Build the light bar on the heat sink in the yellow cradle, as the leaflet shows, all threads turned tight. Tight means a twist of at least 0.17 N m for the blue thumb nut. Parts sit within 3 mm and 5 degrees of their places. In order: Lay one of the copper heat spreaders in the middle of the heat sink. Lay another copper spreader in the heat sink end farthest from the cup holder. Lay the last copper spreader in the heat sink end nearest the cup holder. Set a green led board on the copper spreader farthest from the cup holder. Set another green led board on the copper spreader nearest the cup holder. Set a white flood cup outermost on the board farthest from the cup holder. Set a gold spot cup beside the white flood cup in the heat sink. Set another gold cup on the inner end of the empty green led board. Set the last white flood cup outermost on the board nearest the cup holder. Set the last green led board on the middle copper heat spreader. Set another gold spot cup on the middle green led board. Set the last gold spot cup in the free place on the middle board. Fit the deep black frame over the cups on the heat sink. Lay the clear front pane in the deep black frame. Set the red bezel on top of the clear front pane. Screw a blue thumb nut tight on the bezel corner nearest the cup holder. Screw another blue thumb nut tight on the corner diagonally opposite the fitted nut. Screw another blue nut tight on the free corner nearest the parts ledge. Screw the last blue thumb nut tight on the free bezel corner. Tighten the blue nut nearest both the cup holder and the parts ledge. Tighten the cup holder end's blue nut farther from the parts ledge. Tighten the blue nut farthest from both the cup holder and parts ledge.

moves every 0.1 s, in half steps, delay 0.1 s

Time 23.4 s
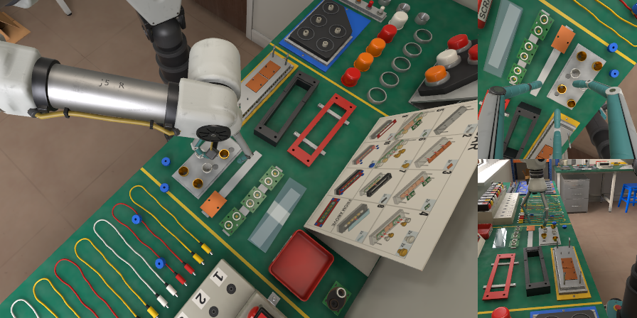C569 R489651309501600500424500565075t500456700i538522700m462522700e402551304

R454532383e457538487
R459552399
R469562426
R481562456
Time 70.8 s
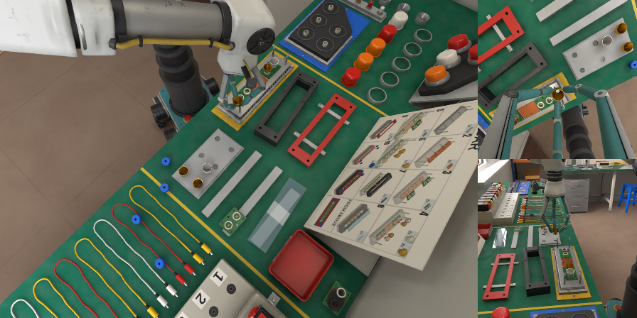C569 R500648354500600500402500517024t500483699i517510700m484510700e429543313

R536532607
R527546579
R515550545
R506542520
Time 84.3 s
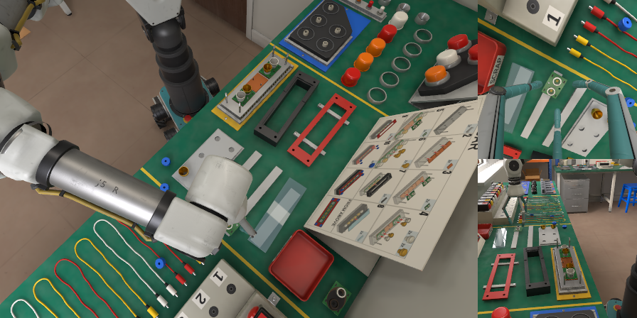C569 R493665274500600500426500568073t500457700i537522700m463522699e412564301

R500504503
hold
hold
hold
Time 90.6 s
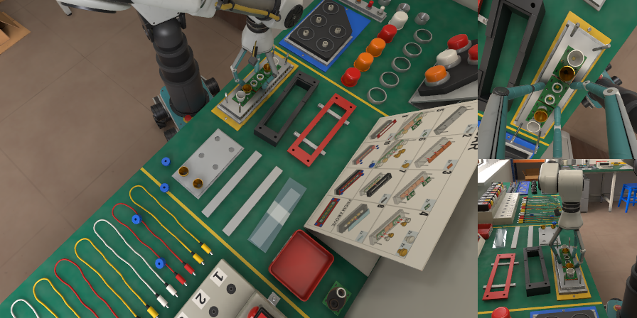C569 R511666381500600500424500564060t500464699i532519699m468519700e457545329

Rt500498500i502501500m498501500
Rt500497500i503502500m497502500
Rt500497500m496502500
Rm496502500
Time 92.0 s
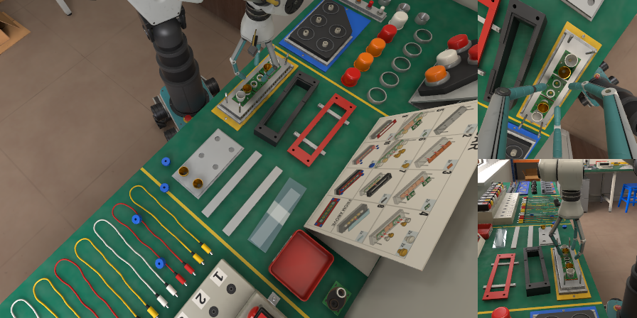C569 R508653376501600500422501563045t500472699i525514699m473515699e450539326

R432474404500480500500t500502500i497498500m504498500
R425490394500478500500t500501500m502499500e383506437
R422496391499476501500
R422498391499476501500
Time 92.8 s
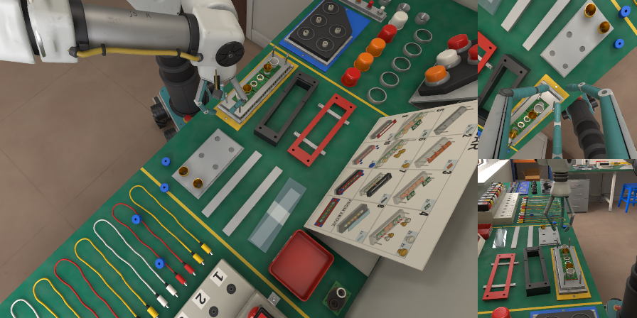C569 R483651339501600500408501540041t500473699i523513699m476514699e409544308

R423500392499480501500e382528486
R425502391499482501500
R425508394499480501500
R426516395499480501500
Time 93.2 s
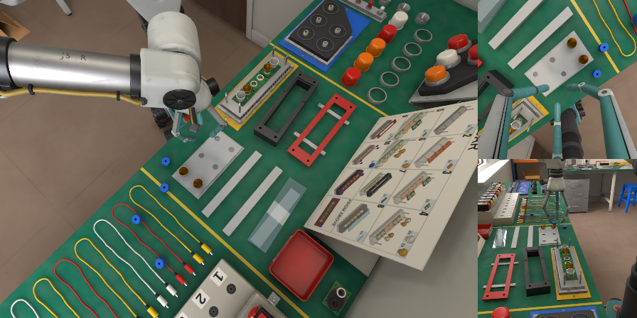C569 R470652321501600500404501529041t500473699i523513699m476514699e389549306

R432530404499478501500
R441542418499478501500
R461548443499484501500
R478546471e476550491
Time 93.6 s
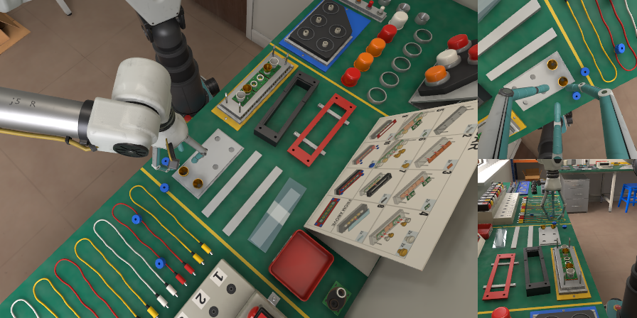C569 R461658308500600501402500519041t500473699i523513699m476514699e377557306

R494534489e487538490
R499520499e494524494
R501508501e497512497
Re496506499
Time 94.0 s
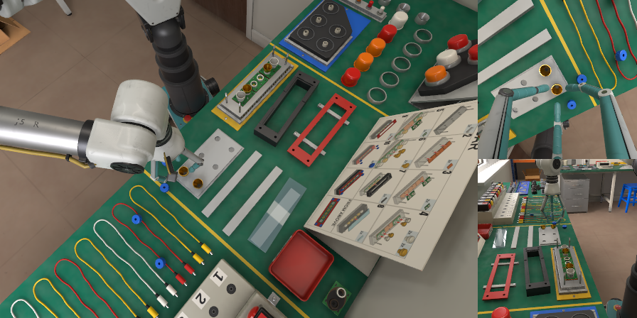C569 R460663306500600500402500518041t500473699i523513699m476514699e376561305

hold
hold
R501510504
R501522504
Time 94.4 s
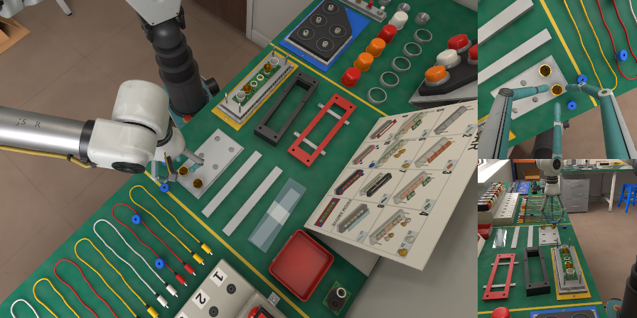C569 R460664306500600500402500518041t500473699i523513699m476514699e376562304

R501530504
R500528503t500502500i498499500m502499500
R500522503t500505500i496498500m504498500
R500516503
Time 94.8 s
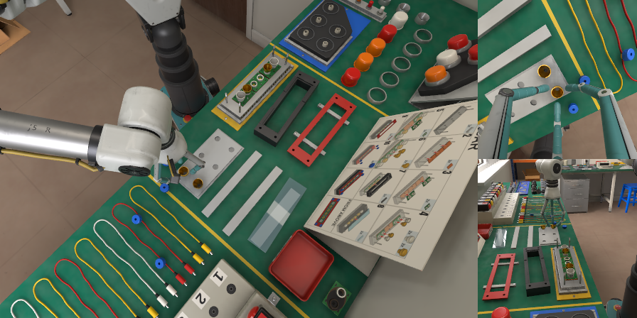C569 R460668306500600500402500518037t500475699i521512699m478513699e377564304

R501508501t500505500i496498500m504498500
R501502501t500504500i496498500m504498500
Rt500504500i496498500m504498500
Rt500504500i497498500m504498500
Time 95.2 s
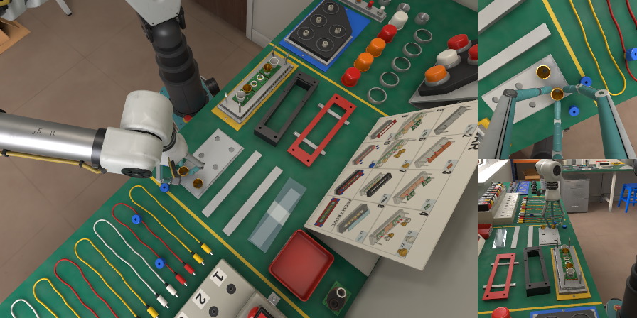C569 R460670306500600500402500518026t500481699i517510699m483510699e377565303

Rt500501500i501500500m504498500
Rt500502499i498498499m502498499
Ri497498499
Rm501499499
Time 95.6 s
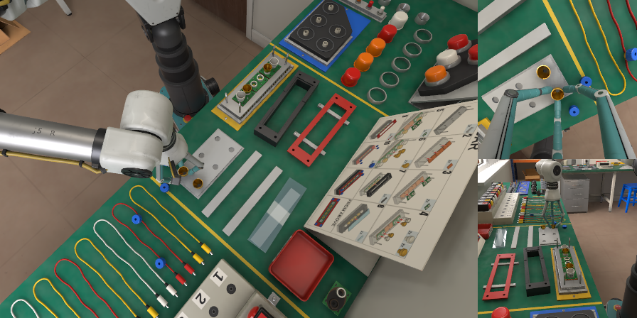C569 R460670306500600500402500518025t500482699i517510699m484510699e377565303

R501488504
R501470504
R507444510e492474509
R515418522e497460511
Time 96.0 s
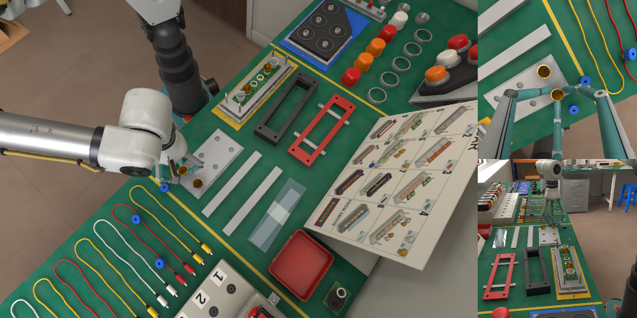C569 R460664307500600500402500518025t500482699i516510699m483510699e377563304

R530406546
R551412571
R567430589
R577452605
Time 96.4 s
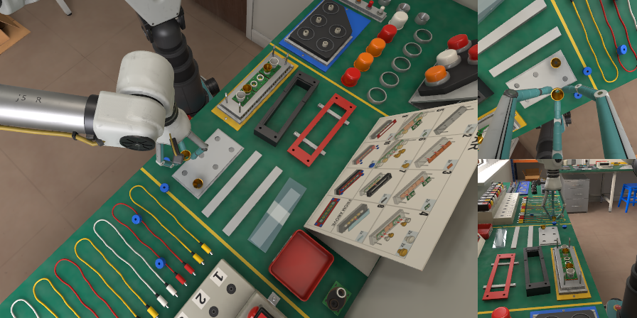C569 R469650318500600500402500518025t500482699i516510699m483510699e383554305

R581470612e602462501
R583484616
R584492617
R583498616
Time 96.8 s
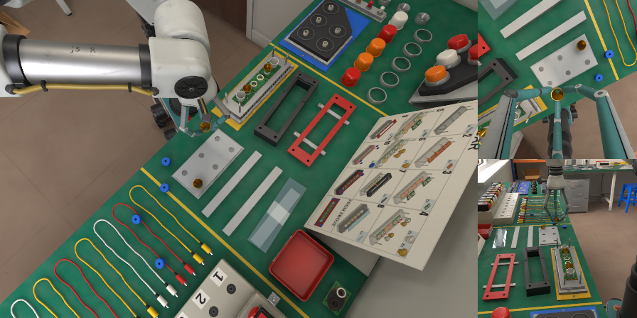C569 R481648335500600499402500518025t500482699i516510699m483510699e402548306

R584498615
R584498615e622482529
R583498616
R583498616
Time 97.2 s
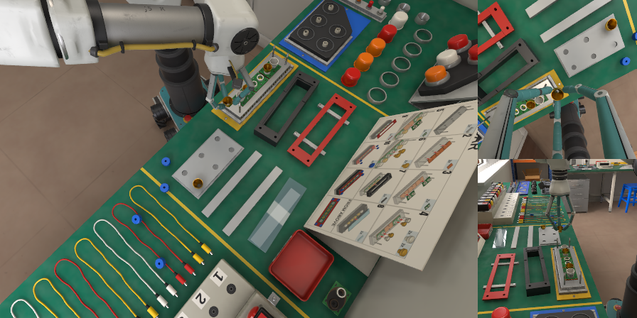C569 R495648354499600499402499518025t500482699i516510699m483510699e424545311

R583500616
R584502615
R578512609
R571528599
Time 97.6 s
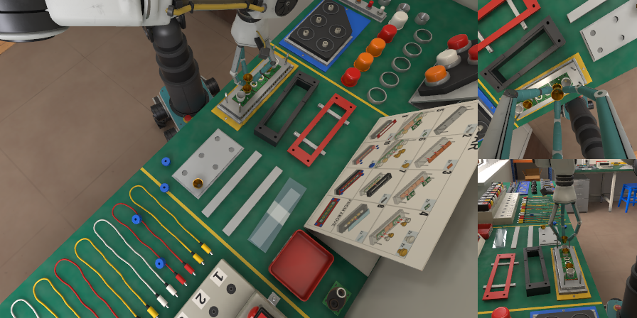C569 R509648373499600500402499518025t500482699i516510699m483510699e445544320

R552544575
R530552543e551524525
R513546518
R501530504
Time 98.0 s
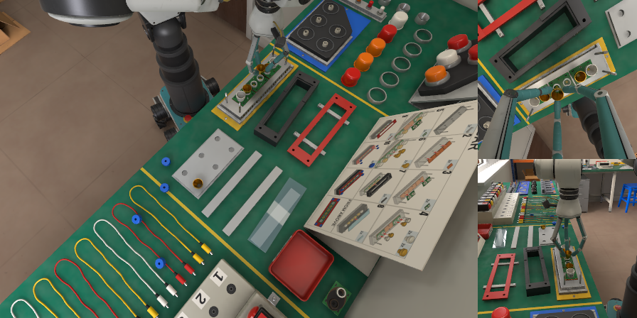C569 R516657382500600500402500518025t500482699i516510699m483510699e457548326

R500514503
hold
hold
hold
R500504500
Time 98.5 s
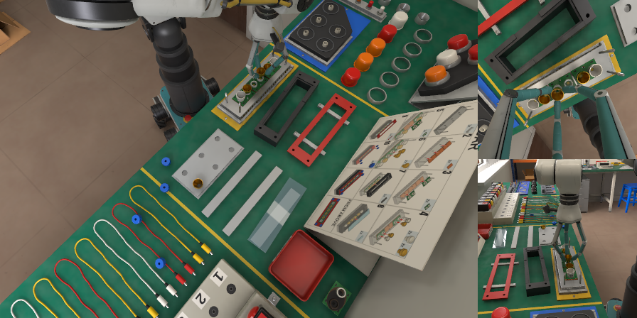C569 R516658382500600500402500518025t500482699i516510699m483510699e457549326

R500508500
R500512500
R501510501
R500510503
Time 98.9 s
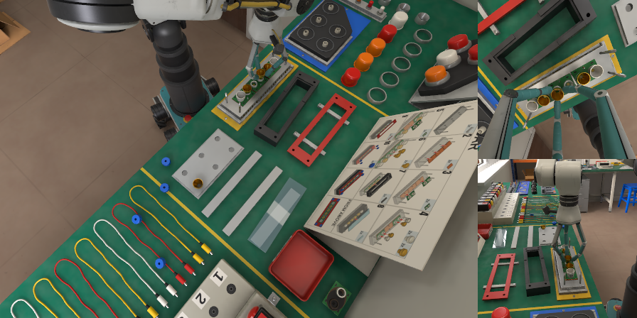C569 R516660382500600500402500518025t500482699i516510699m483510699e458550326

R500508503
Rt500501500i497499499m503499499
hold
hold
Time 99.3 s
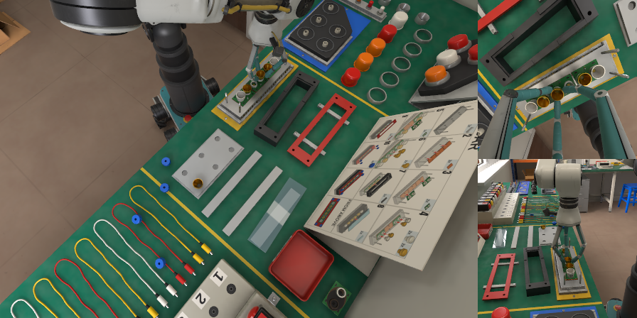C569 R516661382500600500402500518025t500481699i516510699m484510699e458551326

R500502503t500501500i498499500m502499500
Ri499500500m501500500
Rt500499500i501500500m499500500
Ri501501500m499501500
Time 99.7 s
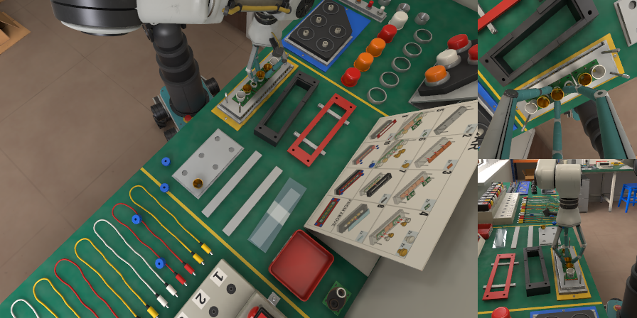C569 R516662382500600500402500518026t500481699i517510699m483510699e458551326

Rt500498500i502501500m498501500
Rt500498500
Rt500497500i502501500
hold
R500490503m499500500
R500474503
R494452492500502500500t500496500i504502500m496502500
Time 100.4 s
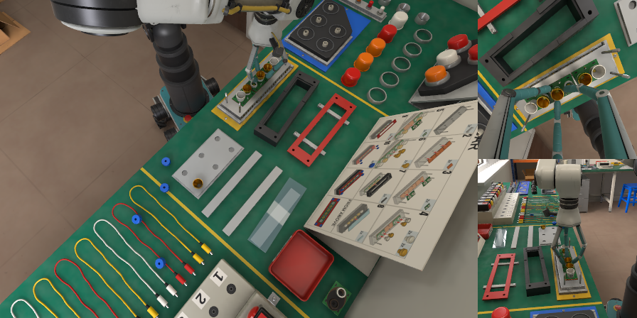C569 R516661382500600500402500518032t500477699i519512699m481511699e458550326

R485436472500504500500
R469440443500510500500m497502500
R453460413500514500500
R442482393500516500500
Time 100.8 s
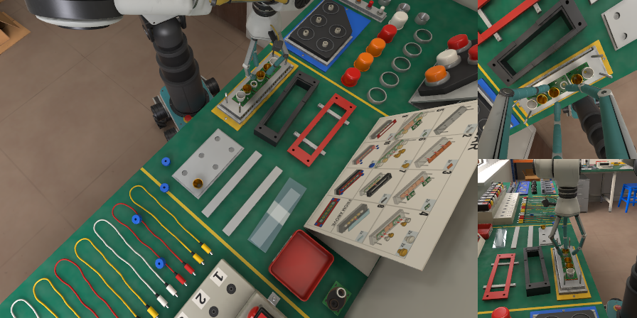C569 R513652376500600500402500521040t500473699i523514700m477513700e448546321

R436494382500516500500e392498445
R434498381499518501500e390502450
R436498382499518501500e388502455
R436498385499518501500
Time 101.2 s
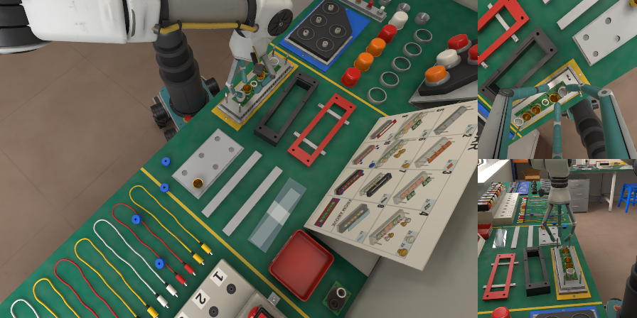C569 R502651356501600500405500531040t500473699i523514700m477513700e429545312

R437498384499518501500
R437498384500518500500
R437498384500518500500
R436500382499516501500
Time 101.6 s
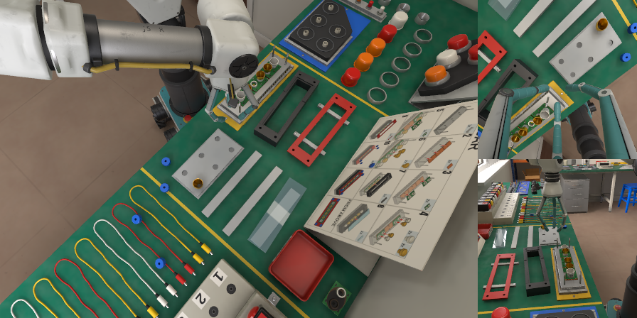C569 R491651336501600500409500541040t500473699i523514700m477513700e410548306

R434500384499514501500
R436504385499514501500e409518493
R437510384499516501500
R440520389497516500500
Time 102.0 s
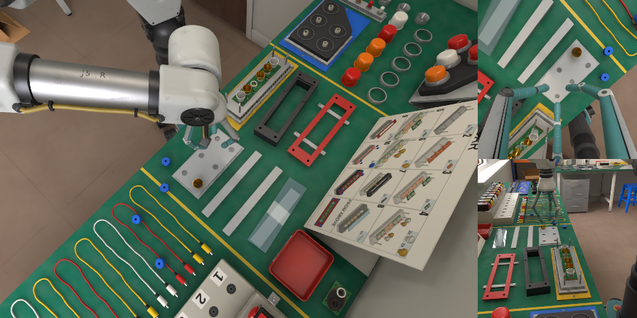C569 R479652313500600501413500550040t500473699i523514700m477513700e394552305

R447534399497518500500
R458544423499516501500
R474548452
R488540478
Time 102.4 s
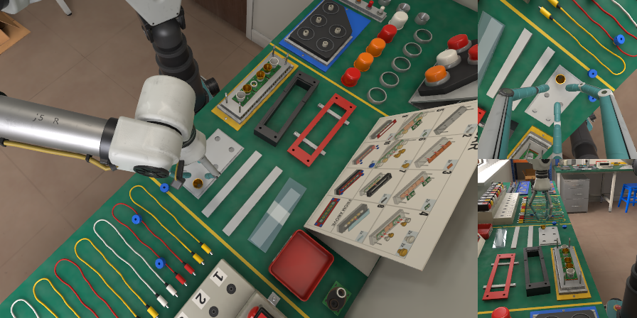C569 R471657299500600500418500557040t500473699i523514700m477513700e387557303

R497528494
R500512500499500499500
R500504503
hold
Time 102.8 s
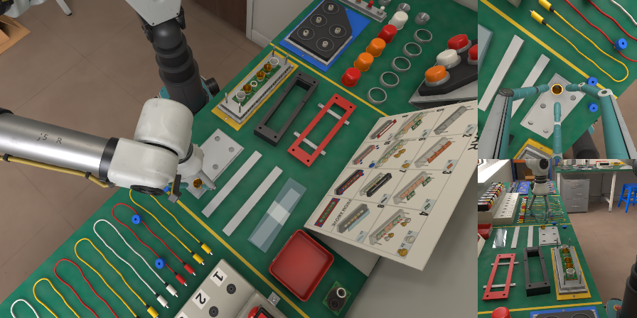C569 R470662297500600500418500558040t500473699i523514700m477513700e387559303

hold
hold
R501510504
R501522504
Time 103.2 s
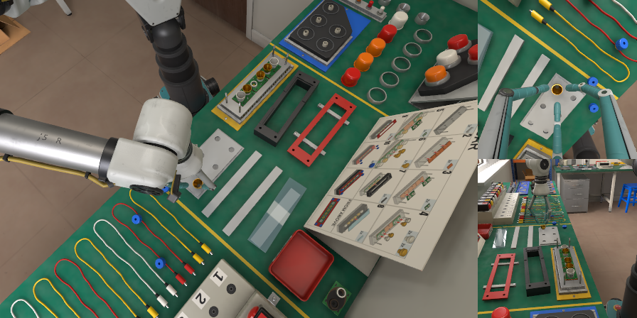C569 R470663297501600500418501558040t500473699i523514700m477513700e387559303

R501530504
R501530501t500503500i498498500m503499500
R501522501t500505500i496497500m504498500
R500516503t500505500m504497500e504504499
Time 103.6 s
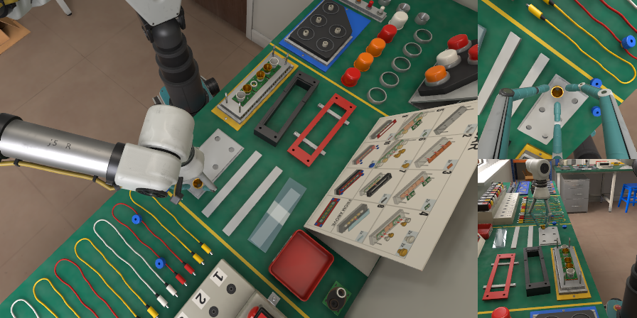C569 R470668297500600500418500558036t500476699i521512699m479512700e388562302

R500508503t500505500i496498500m504497500e504504499
Rt500505500i496498500m504497500e500500500
Rt500505500i496498500m504498500
R501498501t500505500i496498500m504498500
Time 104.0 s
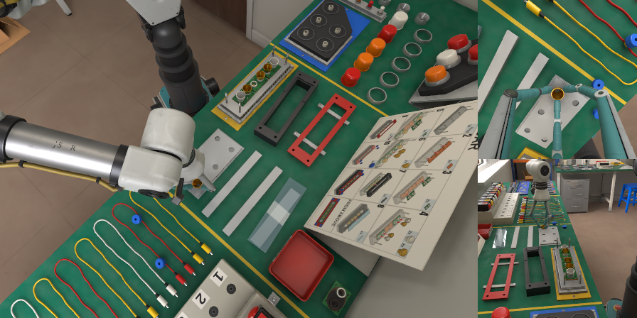C569 R470669297500600500418500558025t500482700i517510700m483509700e388562302

Rt500502499i498499499m503499499
Rt500501499
hold
hold
R500480503
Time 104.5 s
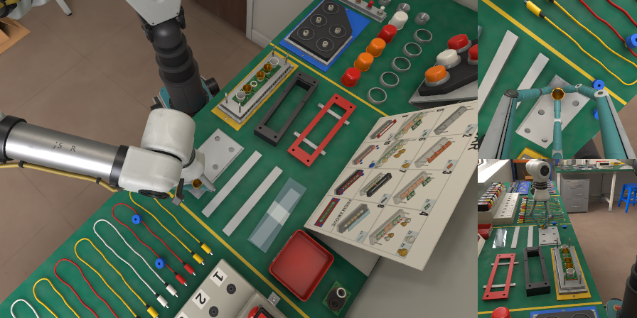C569 R471669297500600500418500558025t500482699i517510699m484510699e388562302

R501460504
R507432515
R515414531
R529410559
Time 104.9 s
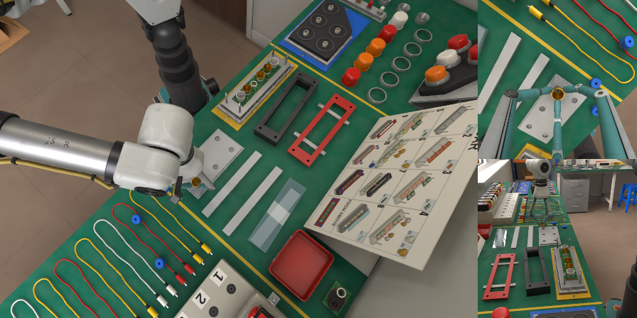C569 R471662298501600500418501558025t500482699i517510699m484510699e387558303

R542420583e530452512
R553440604
R558458612
R560476619
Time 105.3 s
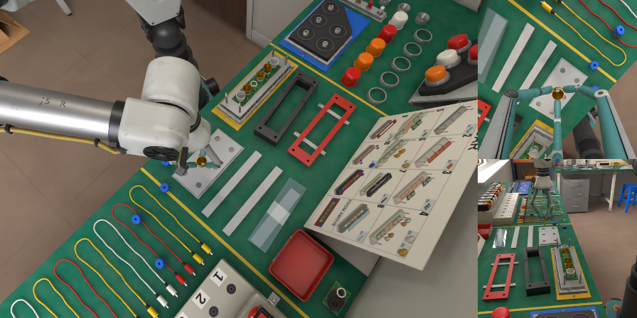C569 R478650312501600500418501558025t500482699i517510699m484510699e395550305

R561486621m502498499
R560494622e589476514
R560498622i497499500e595476520
R560498622
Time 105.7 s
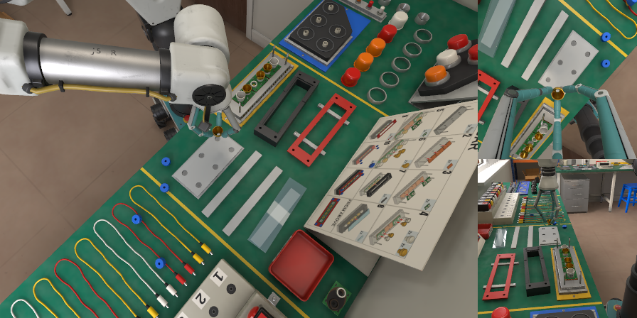C569 R489648334500600499418500558025t500482699i517510699m484509699e410545308

R563498622
R561498621
R561498621
R561500621
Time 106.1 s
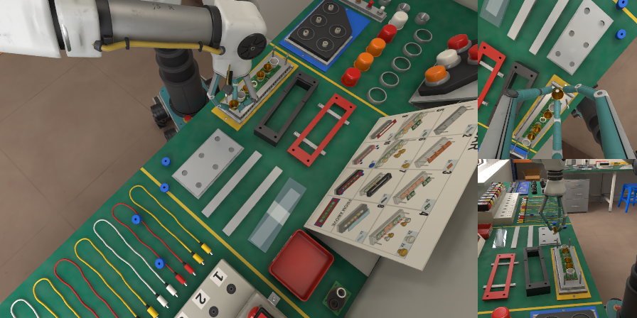C569 R500648354500600499418500558025t500482699i517510700m483509699e428542314

R560504619e604492551
R554520608
R547536593
R529548562
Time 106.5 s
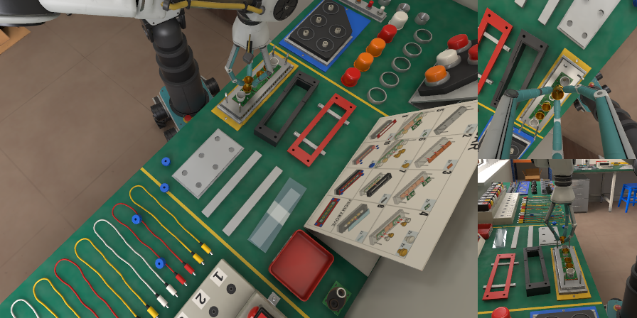C569 R508650371500600499418500558025t500482699i517510700m483509699e446541322

R515548531
R504536510
R500522503
hold
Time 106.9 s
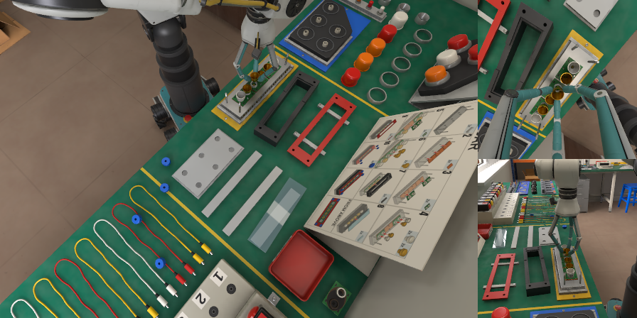C569 R511657376500600500418500558025t500482699i517510700m483509699e451545324

hold
hold
hold
R499502501
R499508501
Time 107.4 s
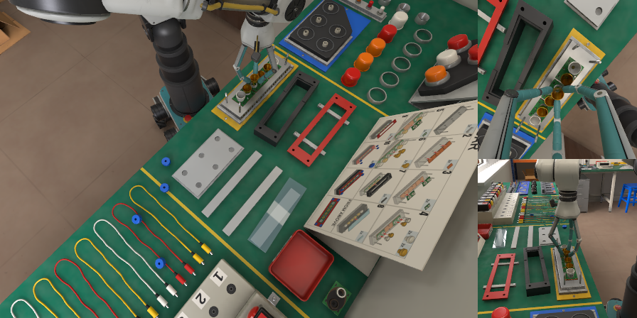C569 R511658376500600500418500558025t500482699i517510700m483509699e451545324

R499512501
R500512503
hold
hold
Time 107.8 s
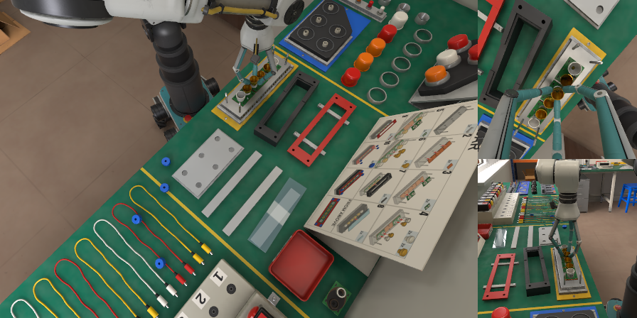C569 R511660376500600500418500558025t500482699i517510700m483509699e452546324

hold
hold
R501500501t500501500i499499499m501500500
Rt500499500i499500500m500500501
Ri501501500m499500500
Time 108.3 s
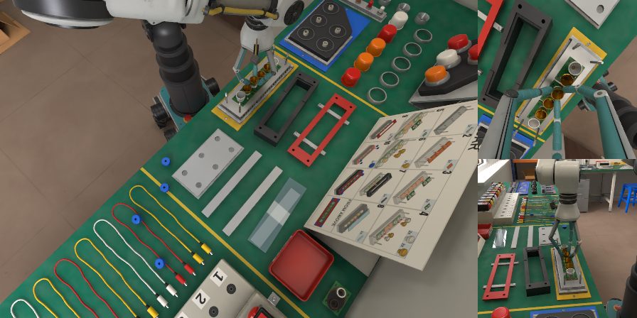C569 R511660376500600500418500558025t500482699i517510700m483510700e452546324

Rt500498500i502501500m499501500
Rm499501499
hold
hold
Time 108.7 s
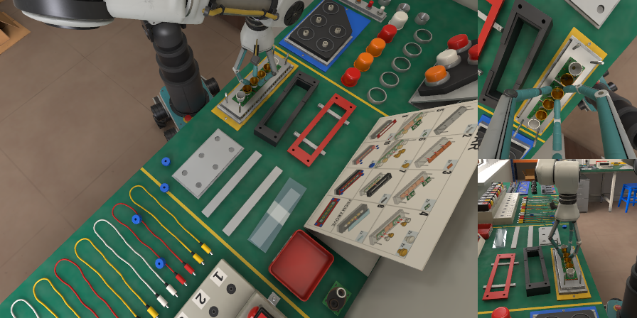C569 R511660376500600500418500558028t500480699i518511700m482510699e452546324

hold
R500486503
R500472503t500497500i502501500m498501500
R504460501t500491500i507504500m493504500
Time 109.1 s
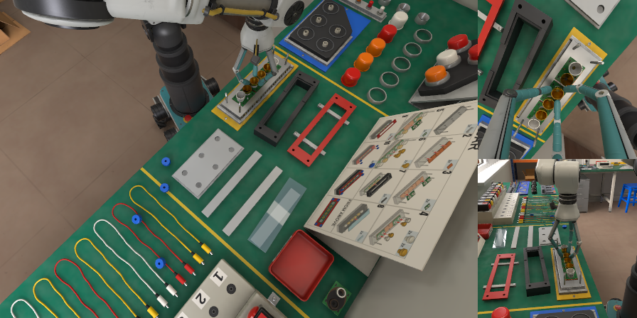C569 R511660376500600500418500558029t500480699i519511700m482510699e451545324

R507456498t500486500i512506500m488507500
R517460491t500483500i515508500m485509500
R525468485t500483500i515509500m485509500
R532478481t500483500i515509500m485509500
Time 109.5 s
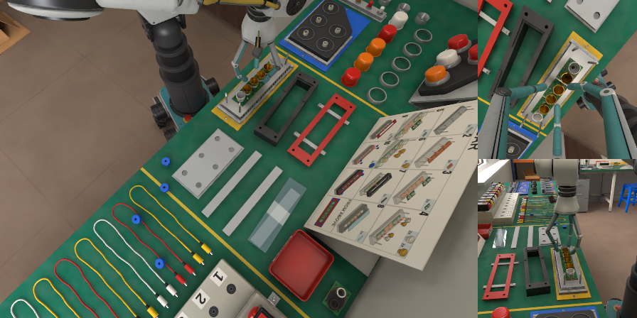C569 R512653375501600500418501558061t500463699i532518700m468518699e450543324

R536486480t500483500i515509500m485509500
R539492477t500482500i516509500m484509500
R539496477t500485500i514508500m486508500
R539498477
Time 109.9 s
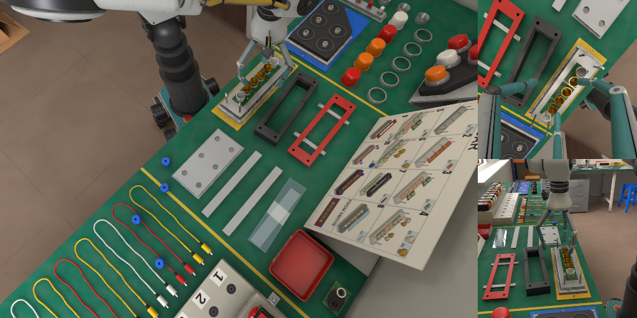C569 R519651371500600500418500557111t500438700i553531700m447531699e451545324

R538500475t500496500
R538502475
R538506478
R536510480
